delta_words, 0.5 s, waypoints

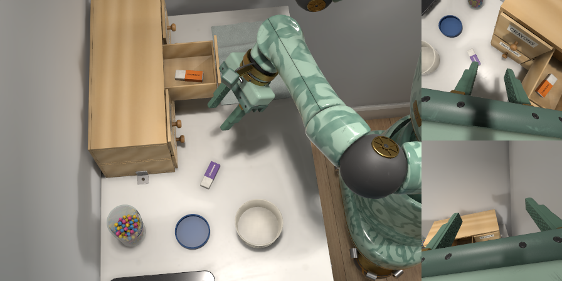R 5 698 794, -98 21 1, -1 -6 100, 110. L -18 952 479, -53 81 -27, -45 1 89, 46. Camera 1119, -4 91 40, 100 4 0

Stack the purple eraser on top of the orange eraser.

R right 0 L left 14 down 101 near 56 tipnear 1 ccw 16 tipleft 2
